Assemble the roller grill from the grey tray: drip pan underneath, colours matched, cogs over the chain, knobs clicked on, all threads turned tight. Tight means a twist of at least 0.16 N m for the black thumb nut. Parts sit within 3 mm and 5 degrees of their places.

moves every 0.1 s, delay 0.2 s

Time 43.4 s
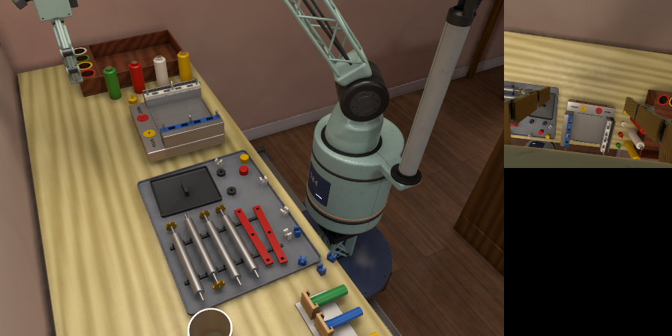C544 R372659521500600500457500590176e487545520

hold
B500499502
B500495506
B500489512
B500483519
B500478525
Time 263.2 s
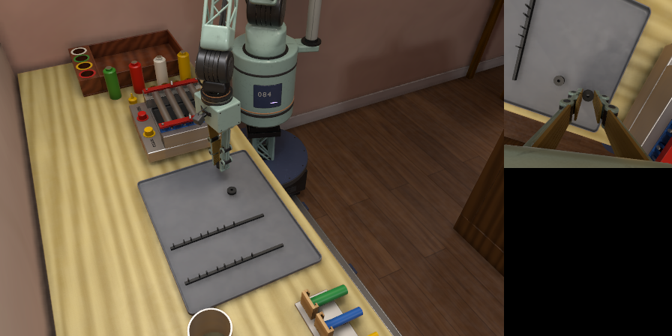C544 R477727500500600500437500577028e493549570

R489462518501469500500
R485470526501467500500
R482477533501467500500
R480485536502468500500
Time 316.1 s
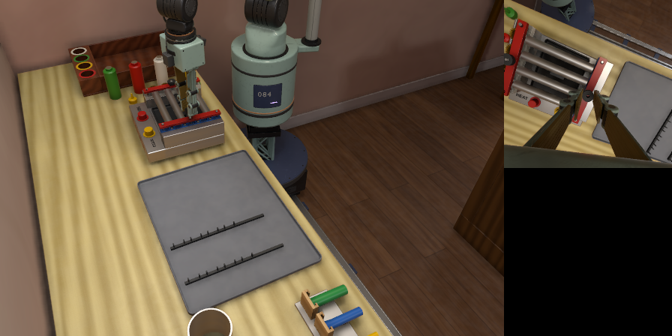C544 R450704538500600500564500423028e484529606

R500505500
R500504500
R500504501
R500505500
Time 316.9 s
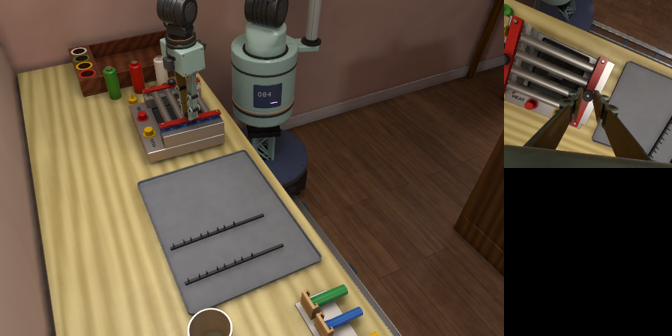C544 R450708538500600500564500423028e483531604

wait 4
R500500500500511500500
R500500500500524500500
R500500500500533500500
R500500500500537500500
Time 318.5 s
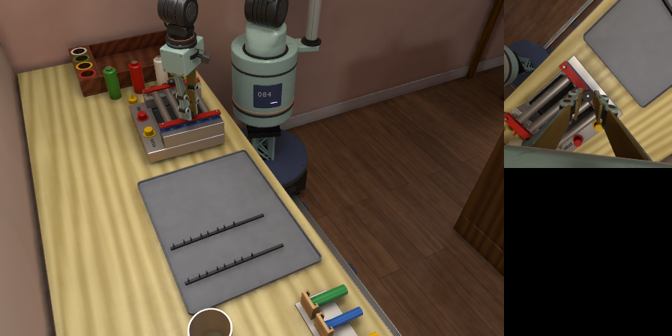C544 R450708538500600499452499412028e483531604

R500500500500540500500
R500500500501539500500
R500500500500539500500
R500500500500540499500
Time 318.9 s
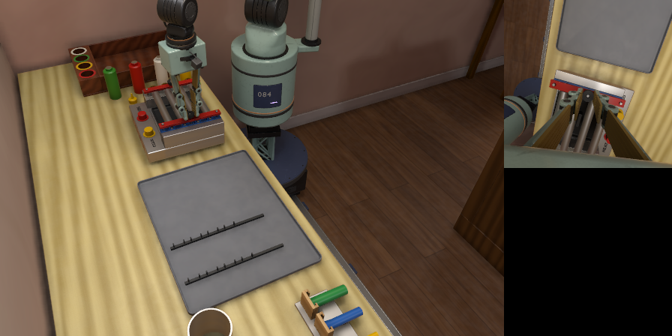C544 R450708538500600499412500453028e483531604

R500499500500540500500
R500499500500540500500
R500499500500540500500
R500499500500540500500
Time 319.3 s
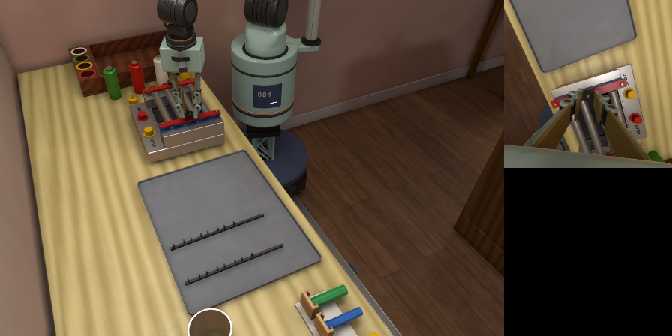C544 R450708538500600500401500511028e483531604

R500499500500539500500
R500499500500539500500
R500499500500540500500
R500499500500540500500
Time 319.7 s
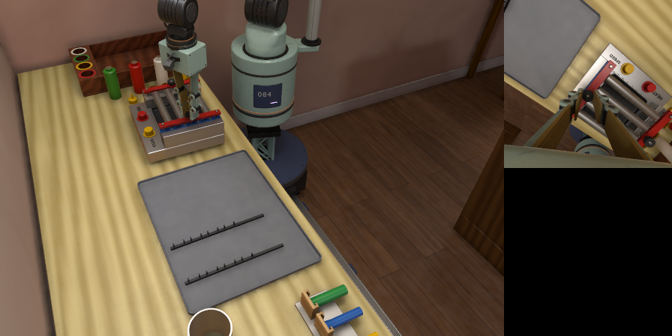C544 R450708538500600500424500564028e483531603

R500499500500540500500
R500499500500539500500
R500499500500539500500
R500499500500540500500
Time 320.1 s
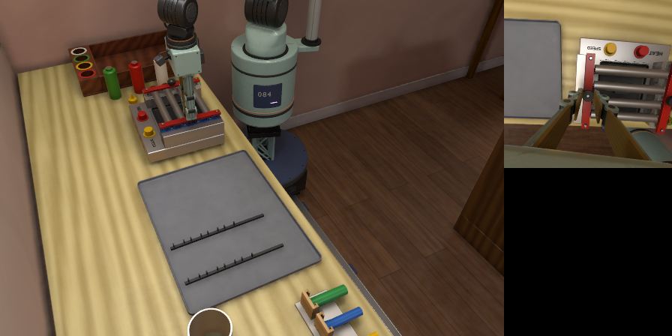C544 R450708538500600500473500596028e483531603

R500499500500540500500
R500499500500540500500
R500499500500540500500
R500499500500540500500
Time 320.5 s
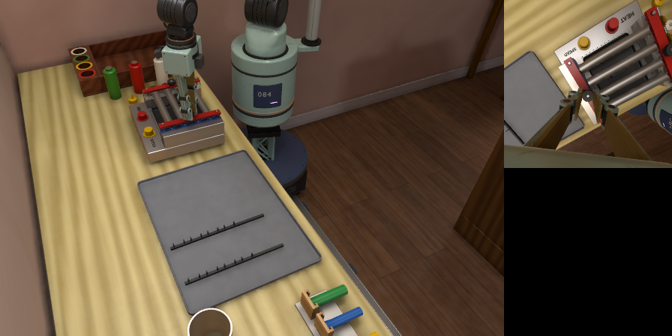C544 R450708538500600500531500595028e483531603

R500499500500539500500
R500499500500539500500
R500499500500540500500
R500499500500540500500
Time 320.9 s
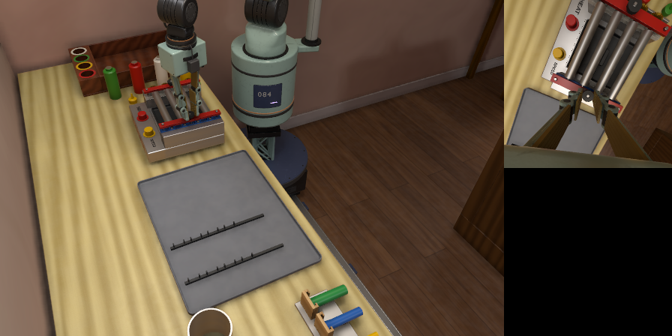C544 R450708538500600500579500561028e483531603

R500499500500539500500
R500499500500537500500
R500499500500525500500
R500499500500512500500
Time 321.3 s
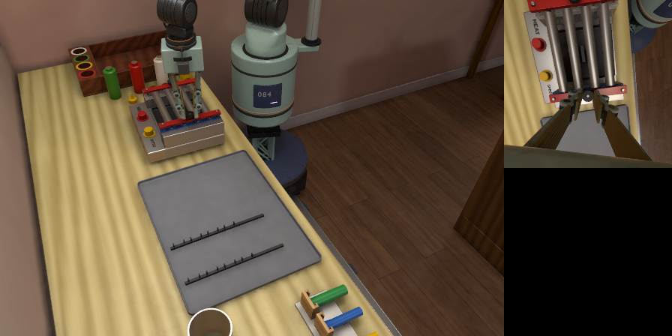C544 R450708538500600500600500507028e483531603

hold
hold
R500499500500501500510
hold
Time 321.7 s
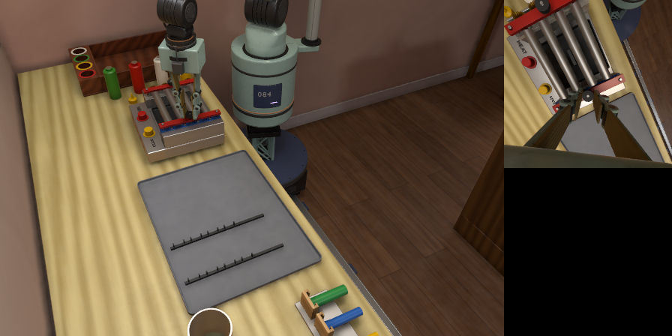C544 R450708538500600500598500483028e483531603

hold
hold
R500500500500498500500
R500500501500488500500
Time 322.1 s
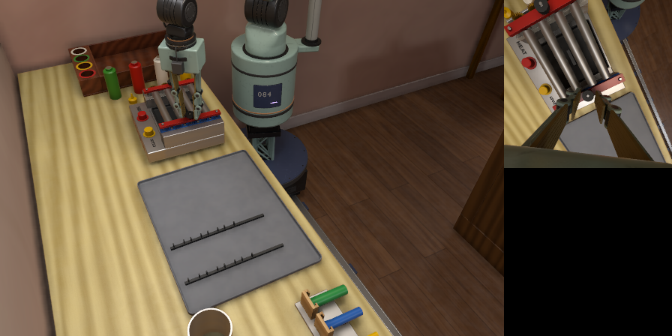C544 R450708538500600500598500482038e483531603

R500500500500477500500
R500500500500468500500
R500500500500462500500
R500500500500460500500
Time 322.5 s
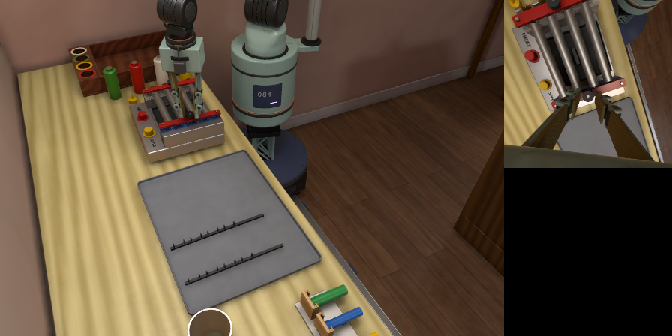C544 R450708538500600500600500499038e483531603

R500500500500460500500
R500500500500460500500
R500500500500460500500
R500500500500460500500
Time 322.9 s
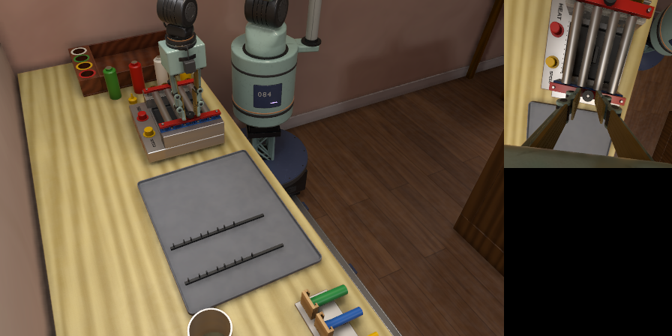C544 R450708538500600500584500554038e483531603

R500500500500460500500
R500500500500461500500
R500500500500461500500
R500500500500460500500
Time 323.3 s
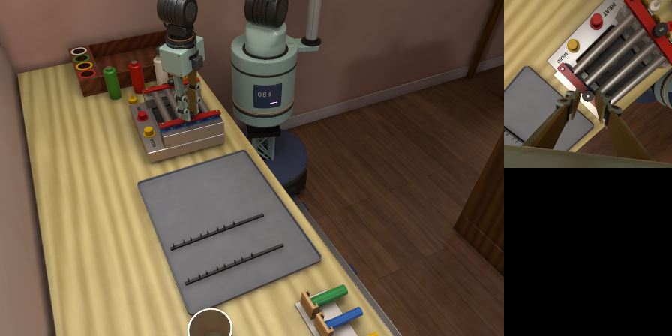C544 R450708538500600500539500592038e483531603

R500500500500460500500
R500500500500460500500
R500500500500460500500
R500500500500460500500
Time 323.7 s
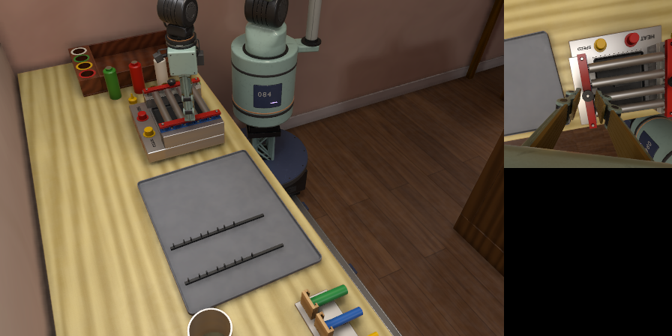C544 R450708538500600500481500598038e483531603

R500500500500461500500
R500500500500461500500
R500500500500460500500
R500500500500460500500
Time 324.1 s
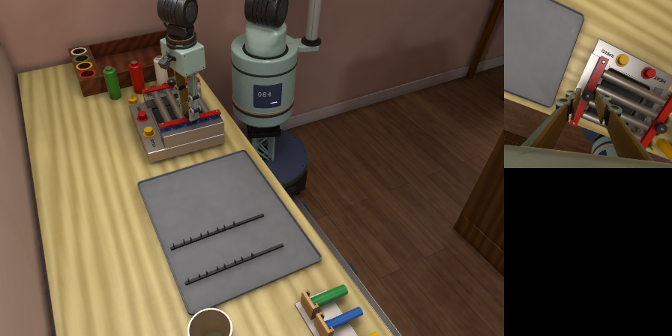C544 R450708538500600500430500571038e483531603

R500500500500460500500
R500500500500460500500
R500500500500460500500
R500500500500461500500
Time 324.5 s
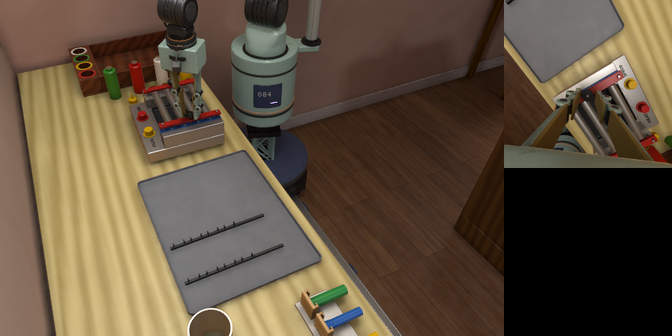C544 R450708538500600500402500519038e483531604

R500500500500461500500
R500500500500460500500
R500500500500460500500
R500500500500460500500
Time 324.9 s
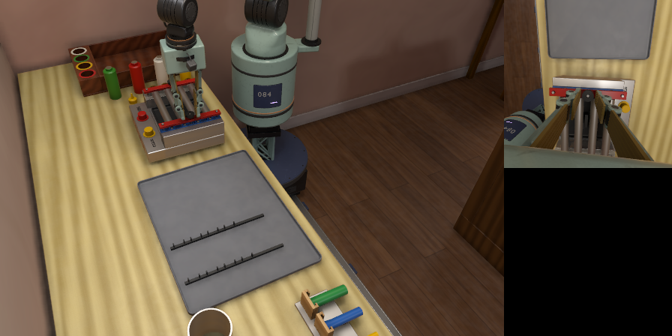C544 R450708538500600500408500461038e483531604

R500500500500460500500
R500500500500460500500
R500500500500460500500
R500500500500461500500
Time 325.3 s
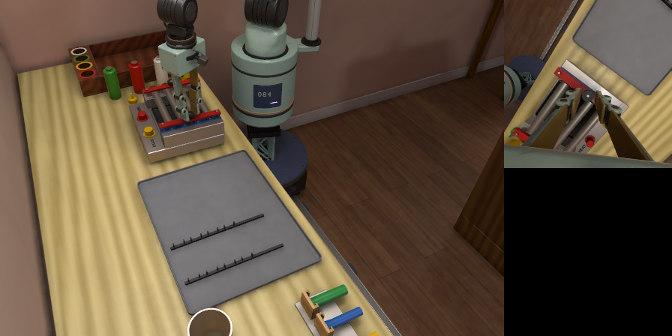C544 R450708538500600500446500416038e483531603

R500500500500461500500
R500500500500460500500
R500500500500460500500
R500500500500460500500
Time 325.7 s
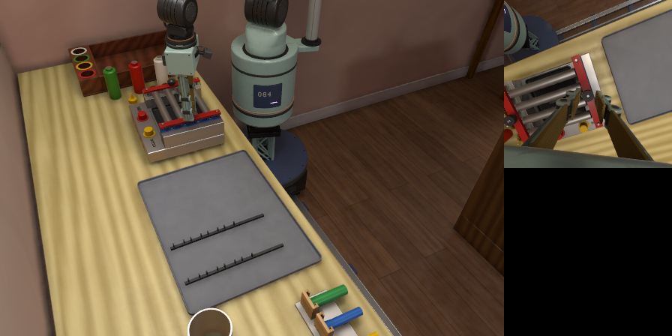C544 R450708538500600500502500400038e483531603

R500500500500462500500
R500500500500469500500
R500500500500478500500
R500500500500489500500
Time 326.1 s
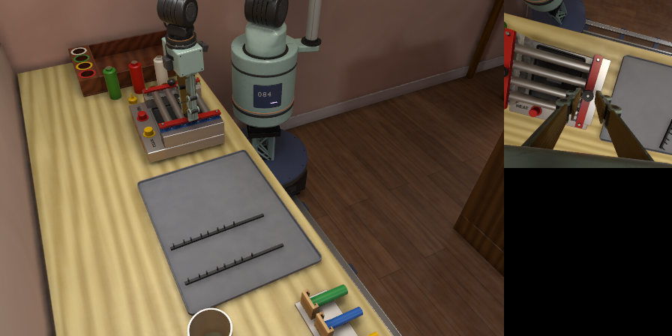C544 R450708538500600500558500418038e483531603

hold
hold
R500500500500500500477
hold
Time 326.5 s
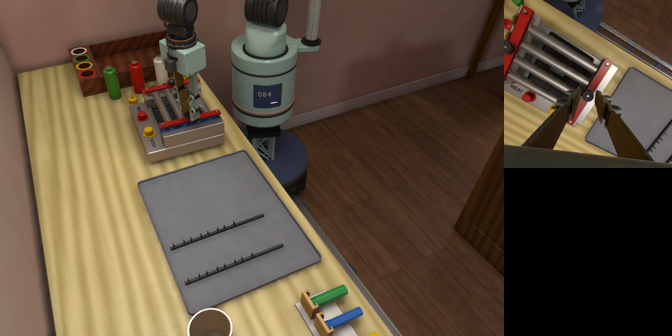C544 R450708538500600500573500432038e483531603

hold
hold
hold
hold
hold
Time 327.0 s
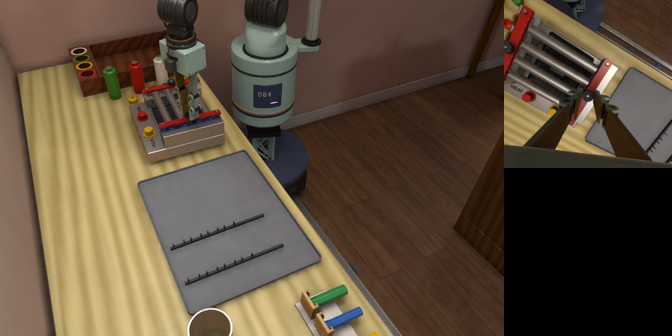C544 R450708538500600500573500432029e483531603

hold
R500500500500512500500
R500500500500524500500
R500500500500533500500
R500500500500537500500
R500500500500539500500
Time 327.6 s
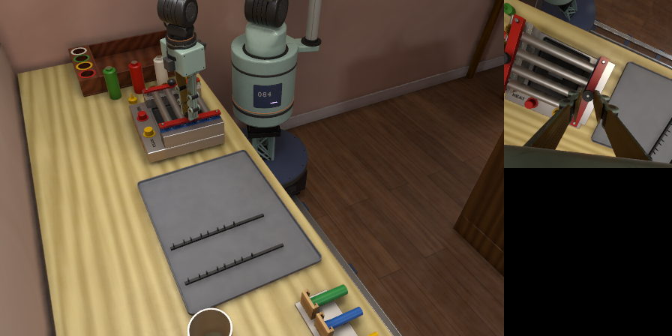C544 R450708538500600500561500420029e483531603

R500500500500540500500
R500500500499540500500
R500500500499540500500
R500500500500539500500
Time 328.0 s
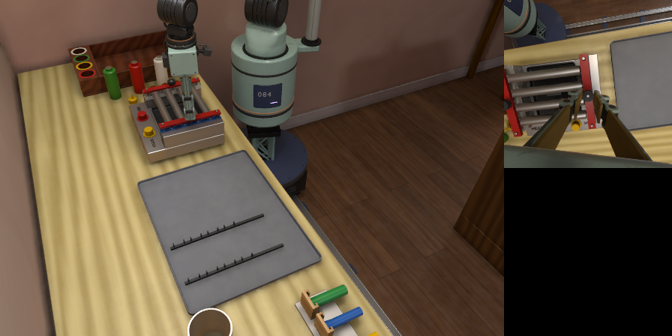C544 R450708538500600500508500400029e483531603

R500500500500539500500
R500500500500540500500
R500500500499540500500
R500500500500540500500
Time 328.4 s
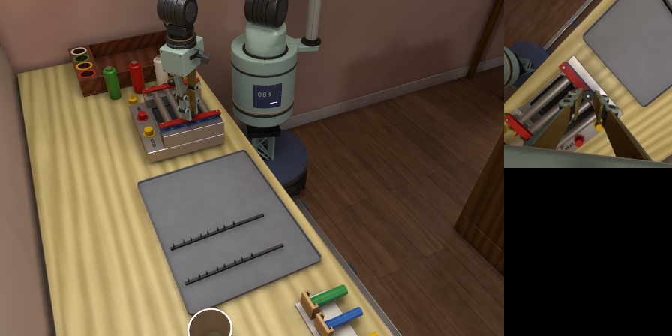C544 R450708538500600500451500413029e483531603

R500500500500540500500
R500500500500539500500
R500500500500539500500
R500500500500540500500
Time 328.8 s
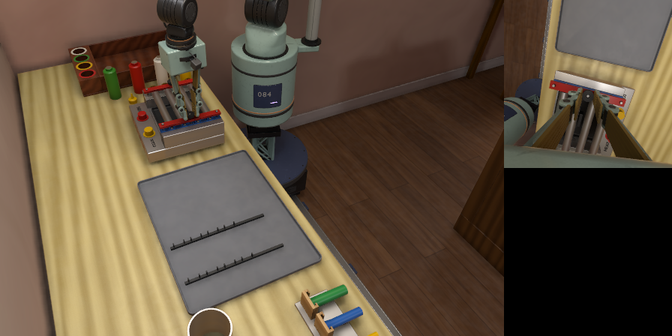C544 R450708538500600500410500456029e483531603

R500500500500540500500
R500500500500540500500
R500500500500539501500
R500500500500539500500
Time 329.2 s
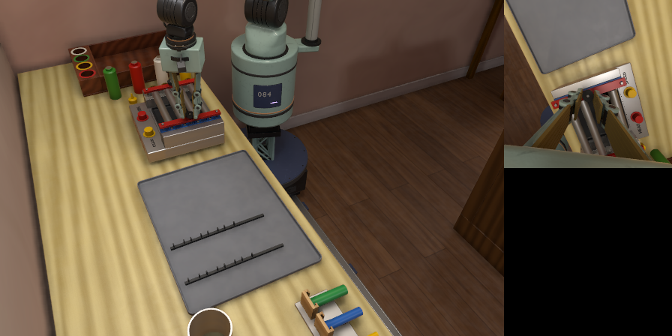C544 R450708538500600500401500514029e483531603

R500500500500539500500
R500500500500540501500
R500500500500540501500
R500500500500540500500
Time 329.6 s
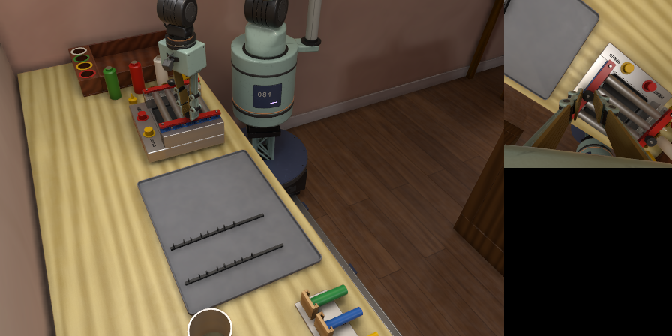C544 R450708538500600500425500566029e483531603

R500500500500540500500
R500500500500540500500
R500500500500539500500
R500500500500539500500
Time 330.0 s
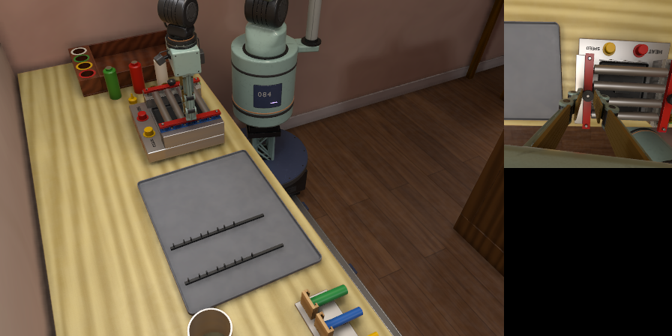C544 R450708538500600500475500597029e483531603

R500501500500540500500
R500501500500540499500
R500501500500539500500
R500501500500539500500
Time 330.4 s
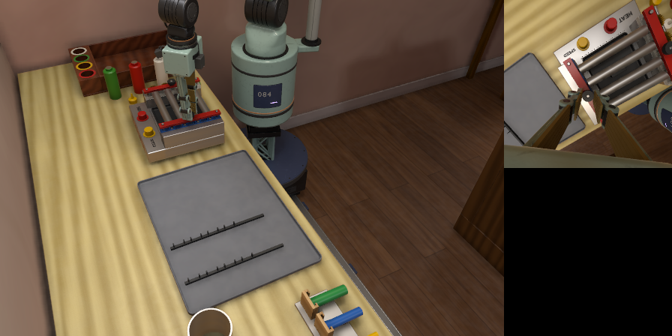C544 R450708538499600500534500594029e483531603

R500501500500540500500
R500501500500540499500
R500501500500540500500
R500501500500540500500
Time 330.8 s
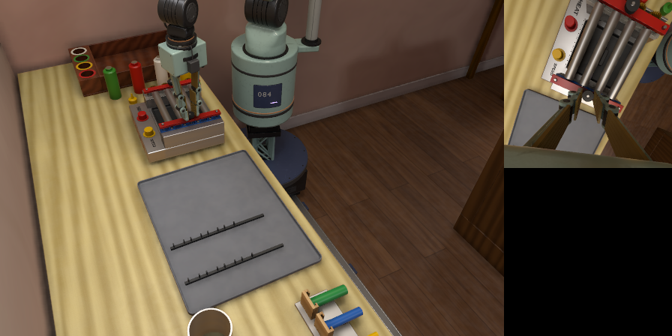C544 R450708538500600500580500559029e483531603

R500501500500538500500
R500501500500532500500
R500501500500523500500
R500501500500512500500
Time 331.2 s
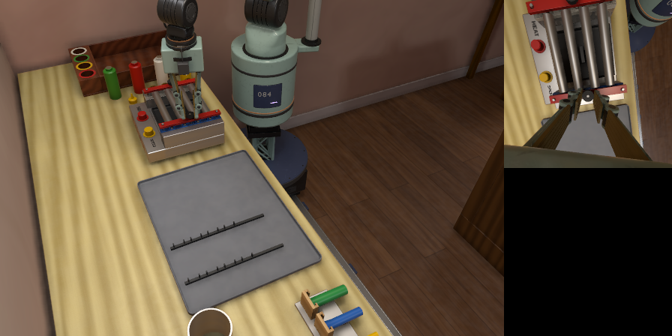C544 R450708538500600501600500505029e483531603

R500501500500504500500
hold
hold
R500500500500500500500
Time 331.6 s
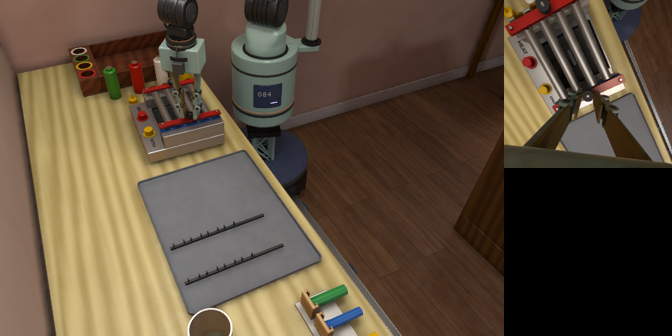C544 R450708538500600501599500483029e483531603

hold
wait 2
R500500500500500500510
R500500500500500500509
hold
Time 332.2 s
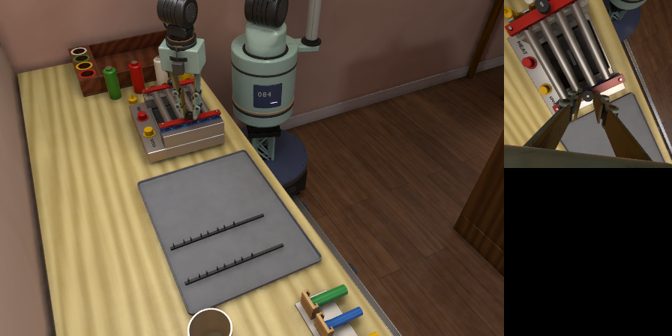C544 R450708538500600501598500482029e483531603

hold
R500500500500495500500
R500500500500485500500
R500501500500474500500
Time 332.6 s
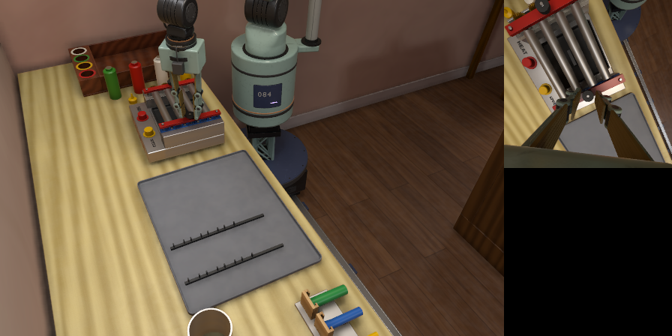C544 R450708538500600501598500482038e483531603

R500501500500466500500
R500500500500461500500
R500499500500460500500
R500500500500460500500
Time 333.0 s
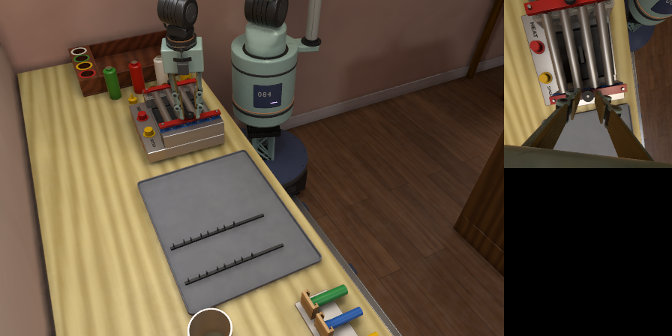C544 R450708538500600501599500517038e483531603

R500501500500460500500
R500500500500460500500
R500500500500460500500
R500500500500460500500
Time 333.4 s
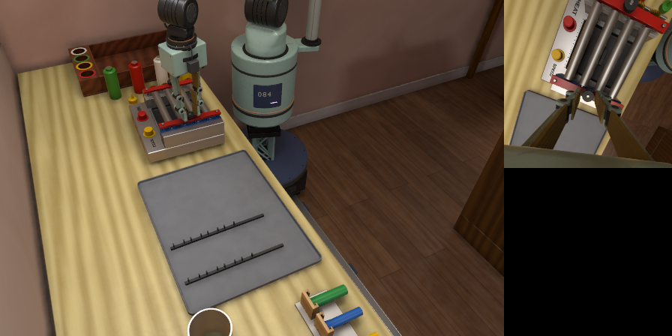C544 R450708538500600500572500570038e483531603

R500500500500460500500
R500500500500460500500
R500500500500460500500
R500501500500460500500
